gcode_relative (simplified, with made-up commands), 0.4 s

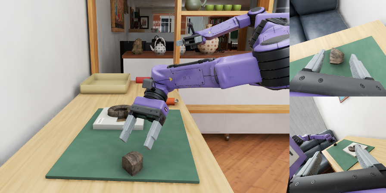R 487 -159 324, 1 100 -7, 98 -2 -18, 94. L 346 570 89, 4 71 -71, 100 -5 0, 70. Camera 25 1075 371, 49 -84 -26, -86 -50 0

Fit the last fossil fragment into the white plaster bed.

T1 G91 G1 X0.0 Y-0.1 Z0.0
T2 G91 G1 X1.5 Y12.5 Z-26.3
